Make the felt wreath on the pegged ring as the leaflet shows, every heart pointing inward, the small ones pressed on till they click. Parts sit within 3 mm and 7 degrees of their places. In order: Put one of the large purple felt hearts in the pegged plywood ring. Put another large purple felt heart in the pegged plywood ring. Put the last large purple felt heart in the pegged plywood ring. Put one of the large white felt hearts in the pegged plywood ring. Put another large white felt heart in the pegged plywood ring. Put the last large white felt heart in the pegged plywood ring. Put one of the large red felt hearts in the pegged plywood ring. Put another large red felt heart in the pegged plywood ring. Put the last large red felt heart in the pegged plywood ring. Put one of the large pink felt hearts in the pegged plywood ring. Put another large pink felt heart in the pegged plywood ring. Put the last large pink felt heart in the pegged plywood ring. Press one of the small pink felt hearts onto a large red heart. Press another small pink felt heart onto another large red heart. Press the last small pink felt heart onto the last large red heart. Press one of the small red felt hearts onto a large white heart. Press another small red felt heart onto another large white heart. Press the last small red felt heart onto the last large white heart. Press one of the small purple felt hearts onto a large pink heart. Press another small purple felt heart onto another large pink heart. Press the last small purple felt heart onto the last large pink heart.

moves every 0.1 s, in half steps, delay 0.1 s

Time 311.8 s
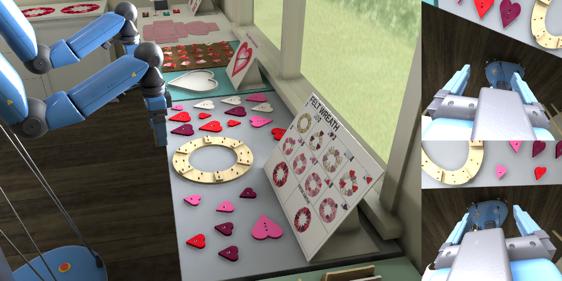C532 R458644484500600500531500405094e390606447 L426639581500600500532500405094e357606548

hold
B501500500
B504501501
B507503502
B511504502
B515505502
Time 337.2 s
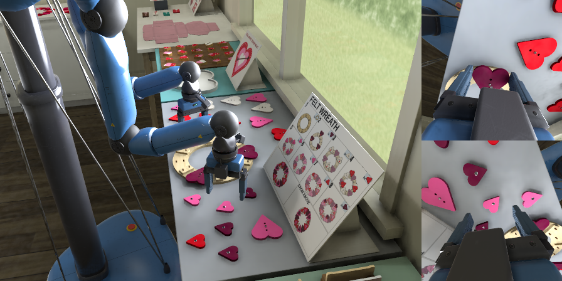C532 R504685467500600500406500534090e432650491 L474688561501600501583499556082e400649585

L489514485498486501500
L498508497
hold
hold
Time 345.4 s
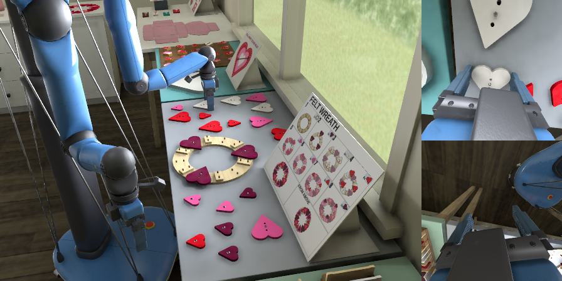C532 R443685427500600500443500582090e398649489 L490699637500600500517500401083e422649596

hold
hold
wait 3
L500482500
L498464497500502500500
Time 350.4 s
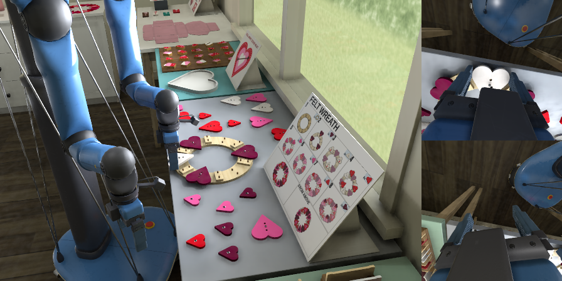C532 R443685427500600500443500582090e398649489 L460695526500600500483500599082e419649593

hold
hold
hold
hold
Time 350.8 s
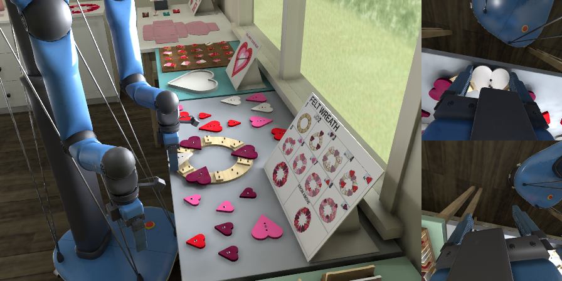C532 R443685427500600500443500582090e398650489 L460696526500600500483500598087e419650593

L500500500
hold
L500500500
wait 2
L500482500
L501462502500498500500
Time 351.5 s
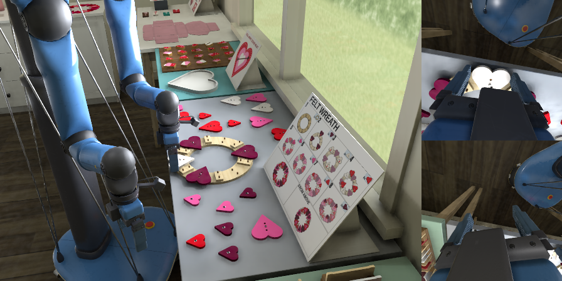C532 R443685427500600500443500582090e398650489 L460696526500600500483500599090e419650593

L509452516500488500500
L518452536500474500504
L535470568500452500500
L551488595500432500500
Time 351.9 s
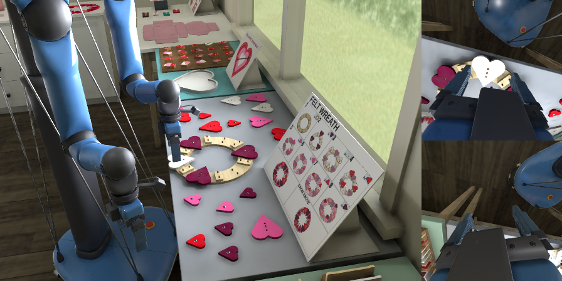C532 R443685427500600500443500582090e398650489 L463686531500600500468500595090e418649595

L558496608500422500500
L559498609502420499500
L559500609502420499500
L558502608502420499500
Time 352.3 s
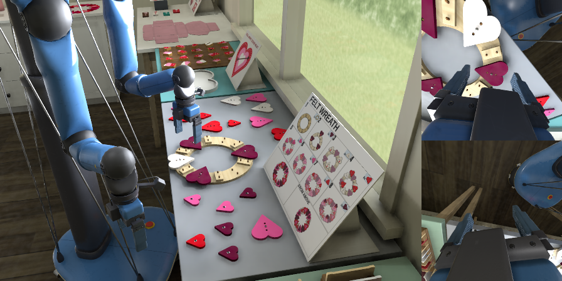C532 R443685427500600500443500582090e398650489 L476685555500600499421500561094e412649598

L559502609502420499500
L560500611502420499500
L560500611503420501500
L559502609503420501500
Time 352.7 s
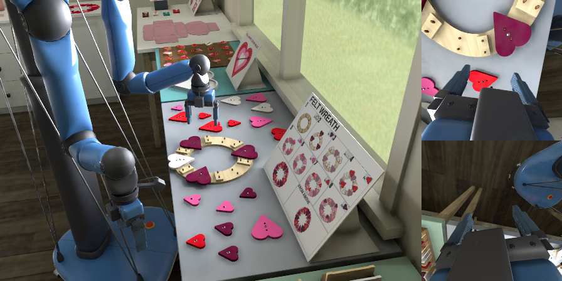C532 R443685427500600500443500582090e398650489 L488685580500600498400500504094e414649594

L560500608503420498500
L560500611504420500500
L560500611503422501500
L560500611502422499500
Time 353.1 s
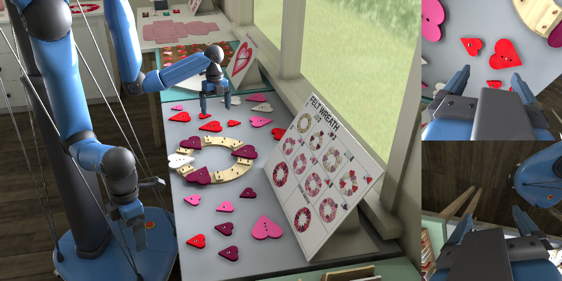C532 R443685427500600500443500582090e398650489 L501685604499600499416499445094e427649595

L560500611502420499500
L560500611502420499500
L560508611503420501500
L558518605503424501500
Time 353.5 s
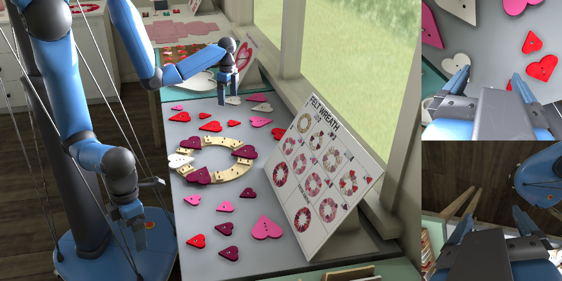C532 R443685427500600500443500582090e398650489 L514685628500600499463499407094e443646603

L543524579502444499500
L525522548502464499500
L513516522502482499500
L504510507
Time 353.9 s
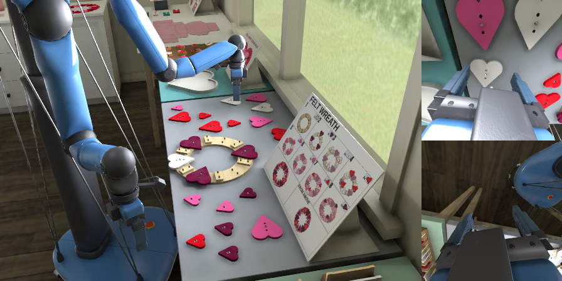C532 R443685427500600500443500582090e398650489 L522690643500600499500499400094e451642609

L500504500
hold
hold
hold
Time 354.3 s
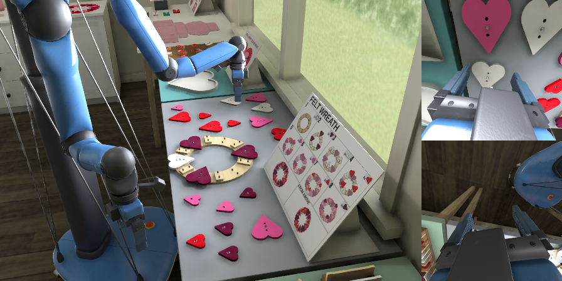C532 R443685427500600500443500582090e398650489 L522691644500600500501500400094e450643609

L495496507
L491494512
L493498508
L498504504
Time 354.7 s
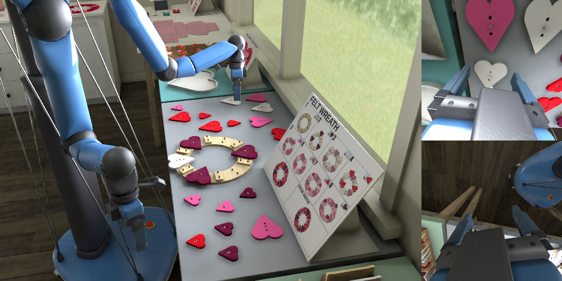C532 R443685427500600500443500582090e398650489 L521691645500600500501500400094e450643609

L500506500
hold
hold
L500498500
hold
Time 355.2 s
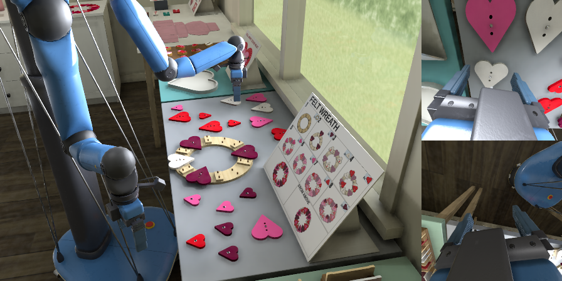C532 R443685427500600500443500582090e398650489 L521691645500600500501500400094e450643609

hold
L500520500
L498538501500498500500
L498534501
L500520500500500500488
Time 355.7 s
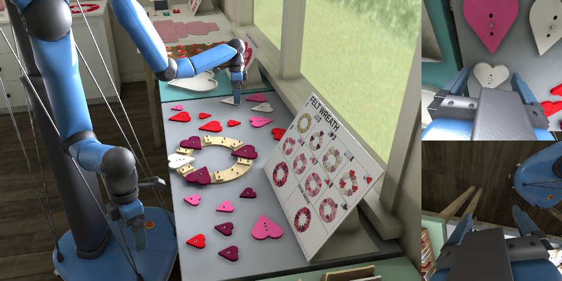C532 R443685427500600500443500582090e398650489 L521697645500600500501500400094e450643609

L500510500
hold
L500500500
hold
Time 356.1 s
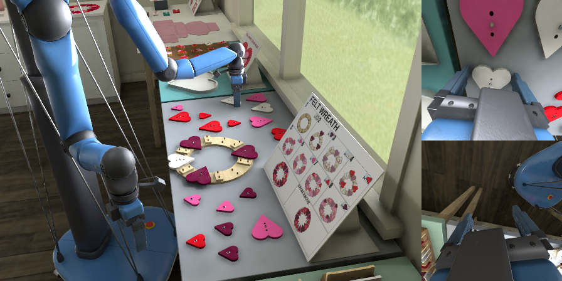C532 R443685427500600500443500582090e398650489 L521699645500600500501500400085e450643609

hold
hold
hold
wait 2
L500482500
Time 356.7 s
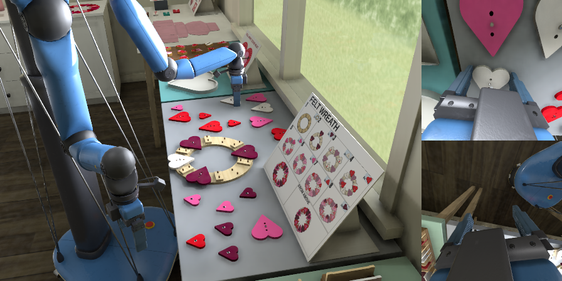C532 R443685427500600500443500582090e398650489 L521699645500600500501500400082e450643609

L499464498500498500500
L496454481500492500500
L492452458500482500500
L484458421500466500500
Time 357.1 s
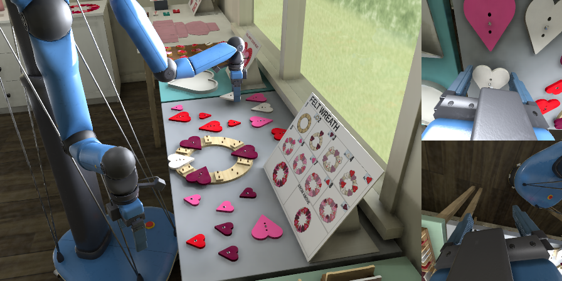C532 R443685427500600500443500582090e398650489 L520689641500600500508500400082e448644607

L479468388500452500500
L477484372500446500500
L476496371500446500500
L474502372498446501500
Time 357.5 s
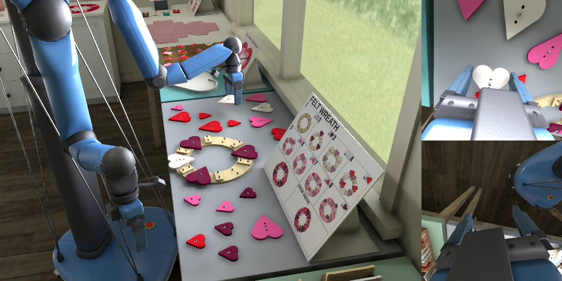C532 R443685427500600500443500582090e398650489 L515685614501600501546501411082e439647598

L477502372498444501500
L477500372498444501500
L476502371497444499500
L476510371497446499500
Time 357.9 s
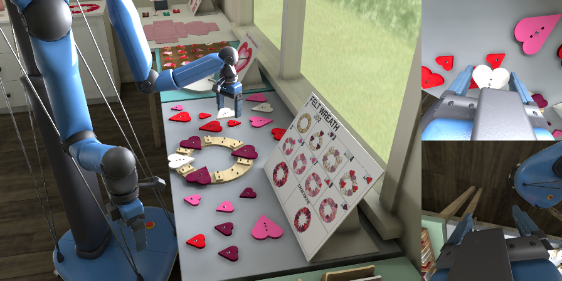C532 R443685427500600500443500582090e398650489 L510685586500600501579500438082e433648592

L477518377498448501500
L482524409498460501500
L491524445497476499500
L497518474497488499500
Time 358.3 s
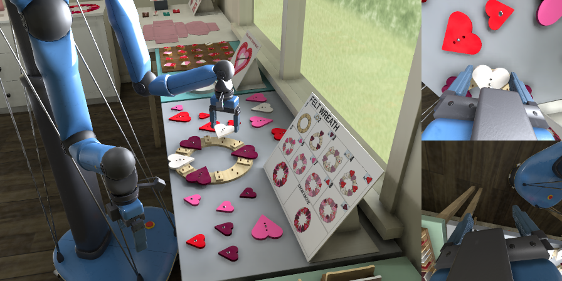C532 R443685427500600500443500582090e398650489 L506690565500600501593500465082e432649590

L499510491
hold
L500502500
hold
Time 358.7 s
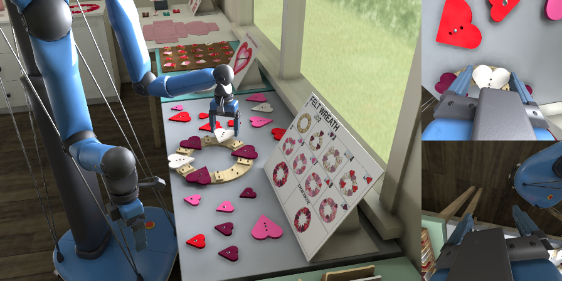C532 R443685427500600500443500582090e398650489 L506691564500600500594500466082e432649589

hold
hold
L503510501500502500500
L503518501
L502516499500502500500
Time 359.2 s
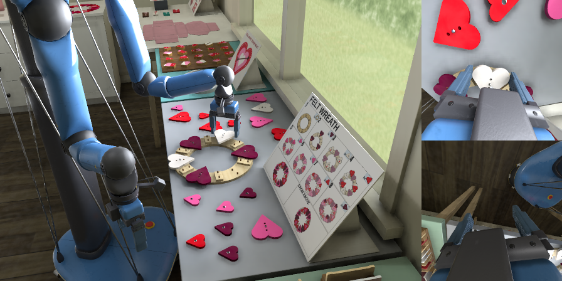C532 R443685427500600500443500582090e398650489 L506693564500600500594500465082e431649590

L500510500
L500508500
L500506500
L500504500
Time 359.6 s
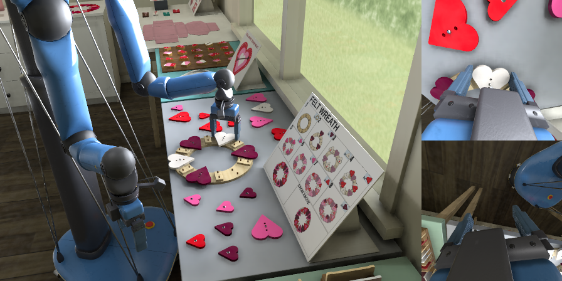C532 R443685427500600500443500582090e398650489 L506695564500600500594500465082e431649590

L500504500500500500508
L500504500
hold
hold
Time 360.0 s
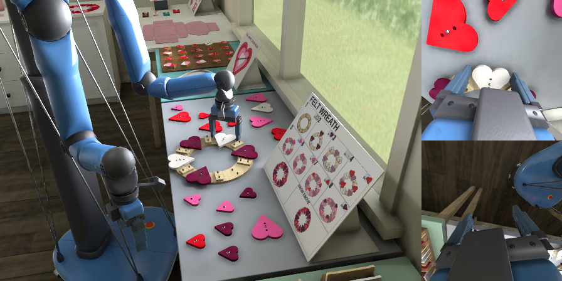C532 R443685427500600500443500582090e398650489 L507696564500600500594500465090e431649590

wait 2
L500480500
L501462502
L510452513500506500500
L524452530500516500504
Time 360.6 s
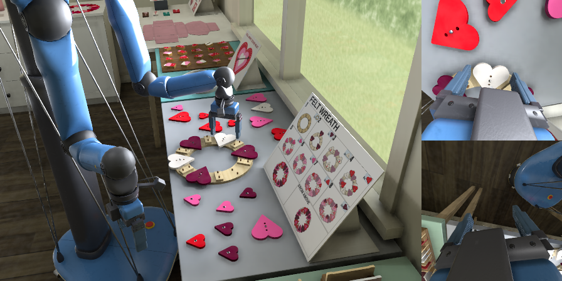C532 R443685427500600500443500582090e398649489 L507692564500600500594500465090e432648589

L548468558501530502500
L568488581501542502500
L576496590500548500500
L578498594500548500500
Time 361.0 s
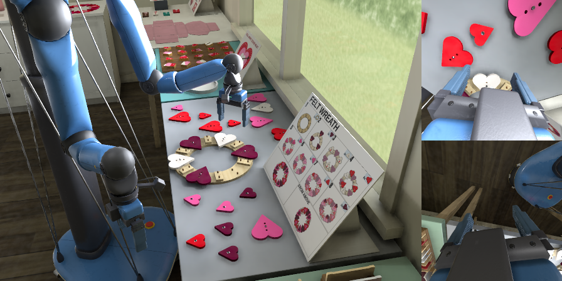C532 R443685427500600500443500582090e398650489 L519685579500600500581500441094e444646591

L576500595502548499500
L575500593502548499500
L577500592502548499500
L578500594502548499500
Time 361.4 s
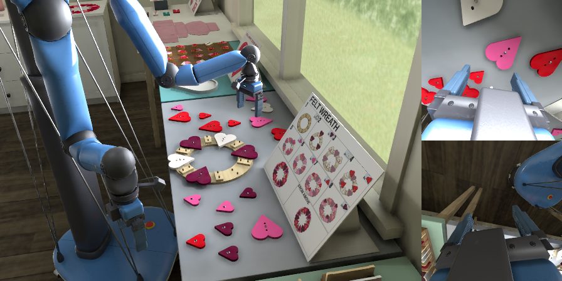C532 R443685427500600500443500582090e398650489 L535685600499600500554500416094e459640597

L578510594500548500500
L573518587499546498500
L554522566501534497500
L533522541502520499500
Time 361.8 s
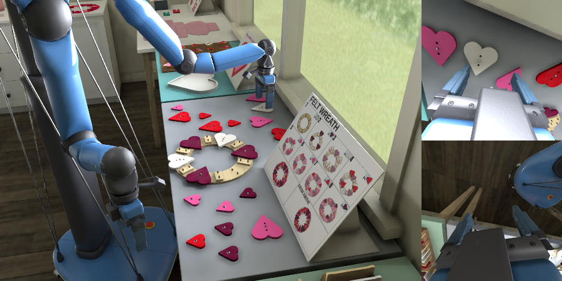C532 R443685427500600500443500582090e398650489 L552688620499600499522499402094e474630605

L514516517502510499500
L505508504
L499506498
hold
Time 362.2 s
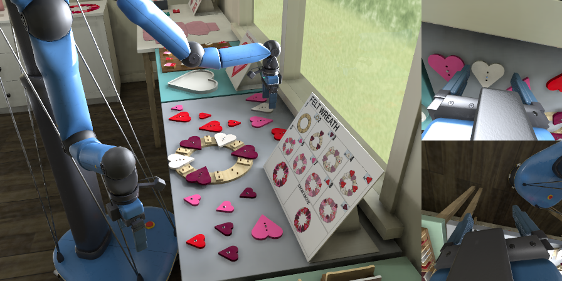C532 R443685427500600500443500582090e398650489 L554691623500600500515500401094e477628606

hold
hold
L495508507
L489518513500498500500
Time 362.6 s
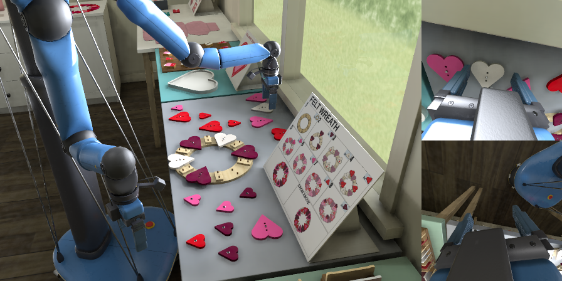C532 R443685427500600500443500582090e398650489 L554691623500600500515500401094e476628606

L492524509
L498524504
L501520502
L500518500502500499488
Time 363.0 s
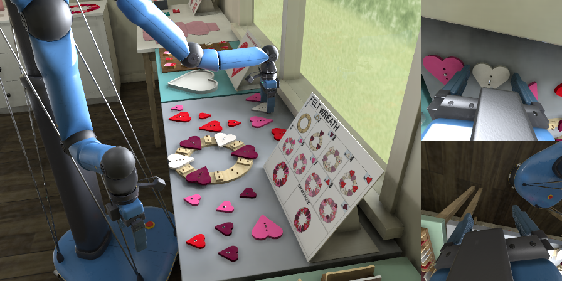C532 R443685427500600500443500582090e398650489 L553697625500600500516500401094e476628607

hold
L499504498
L500502500
hold
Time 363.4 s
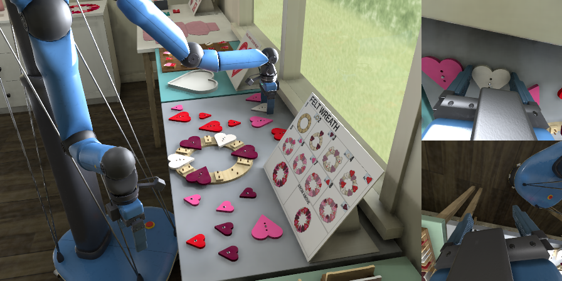C532 R443685427500600500443500582090e398649489 L553699625500600501516501401083e476628607

hold
hold
hold
L500484500
L499466498
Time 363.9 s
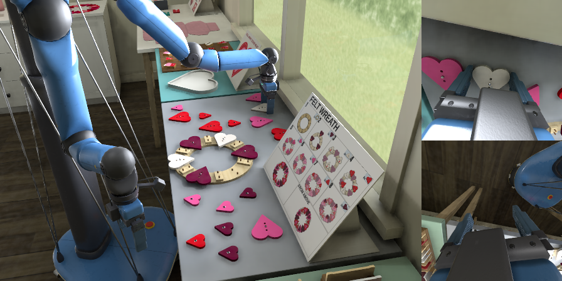C532 R443685427500600500443500582090e398650489 L553697625500600501516501401082e476629607

L494454482497504499500
L486450460498510501500
L476456423500518500500
L467468392500528500500
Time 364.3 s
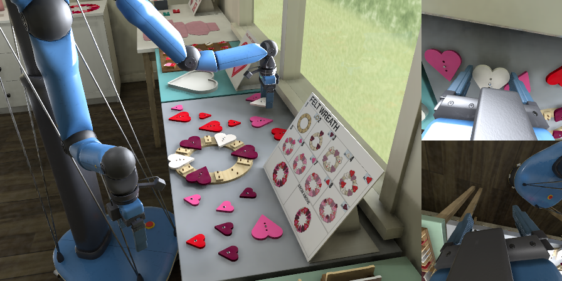C532 R443685427500600500443500582090e398650489 L551688619500600500511500401082e473631605

L461486377500532500500
L462496374500530500500
L462500374499530503500
L461500377499532503500
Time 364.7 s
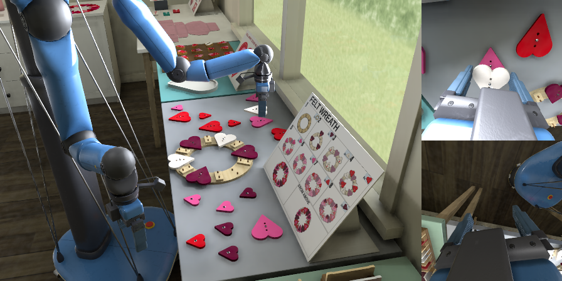C532 R443685427500600500443500582090e398650489 L542685588500600500485500401082e463638592

L461502377500532500500
L463500376500532500500
L463500376498532501500
L461500377498532501500
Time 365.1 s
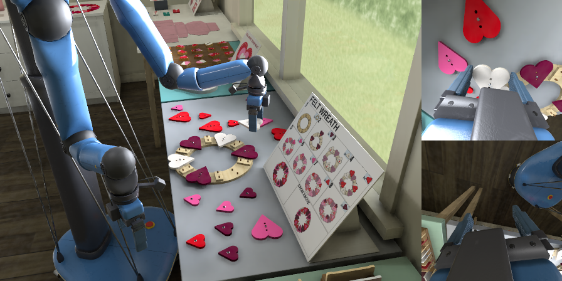C532 R443685427500600500443500582090e398650489 L535685564500600501464501407082e458640585

L461500377498530501500
L463500376498530501500
L463500376498532501500
L463500376500532500500
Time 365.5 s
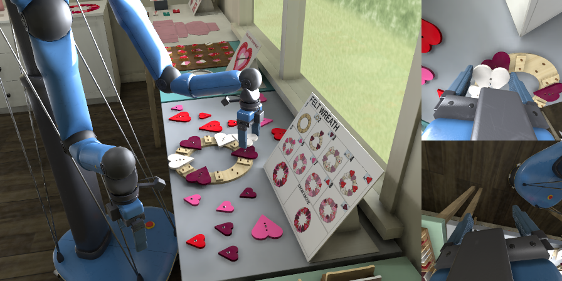C532 R443685427500600500443500582090e398650489 L525685533500600500440500420082e456639572

L461508377500530500500
L462516383497528499500
L473520414497522499500
L486522448498514501500
